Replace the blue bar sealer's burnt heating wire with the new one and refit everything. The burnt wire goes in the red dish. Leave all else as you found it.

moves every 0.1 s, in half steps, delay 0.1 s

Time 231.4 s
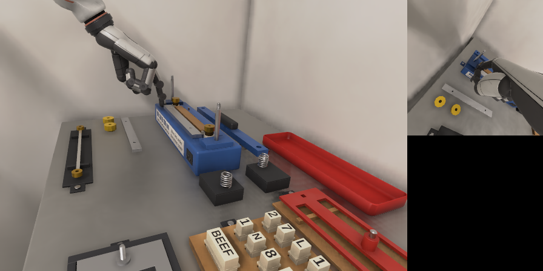C522 R451549419492600496592509539000t546611634i541656672m508557591r486553583l469554578e391472307

R504502496
R510500497
R511500495
R507500493
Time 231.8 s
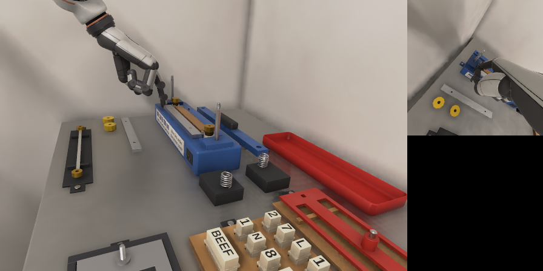C522 R452549419493600497592508539000t546611634i541656673m508557591r486553583l469554578e391472307

R505500488i499500499
R505500486
R503500488i498499500
hold
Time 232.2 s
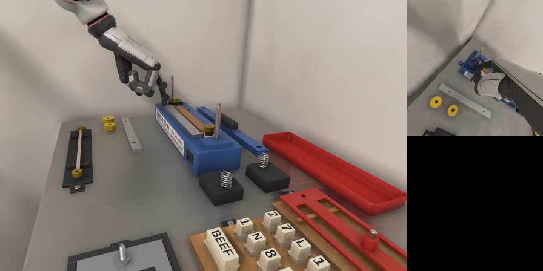C522 R453549418493600497591508540000t546611634i543657671m508557591r486553583l469554578e391472306

Ri496498501
Ri495498501
hold
R499496494i494497501
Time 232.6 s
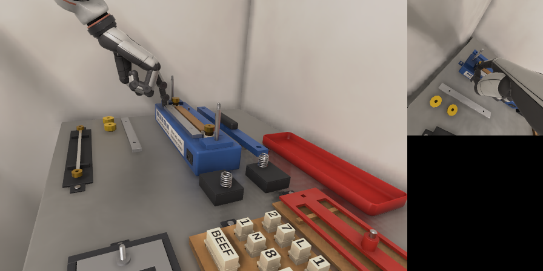C522 R453549417493600497591508540000t546611634i543657671m508557591r486553583l469554578e390472306

R499494494
R499490494i494497502
R501486494
R501484494
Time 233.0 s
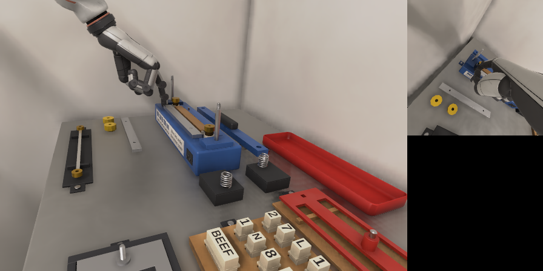C522 R452548417492600497591509540000t546611634i542657672m508557591r486553583l469554578e390472306

R503484494i494497501
R503486494
R503486494
R502484496i501501500
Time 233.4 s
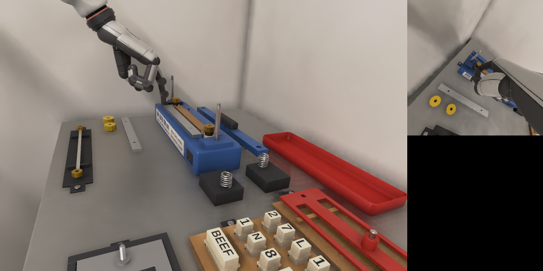C522 R453545417492600497592508539000t546611634i536654673m508557591r486553583l469554578e390472305

R502484498i504502499
R502484498i504502499
R500484498
R500486498
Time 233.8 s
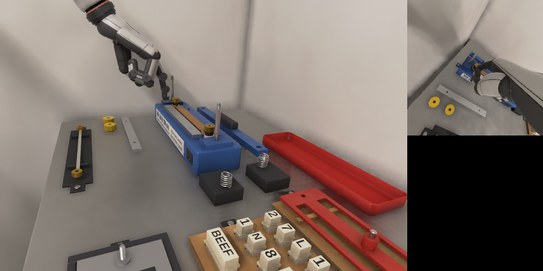C522 R453542417492600497592508539000t546611634i540656672m508557591r486553583l469554578e390472305

R504488498
R510492501
R512498503
R512500503
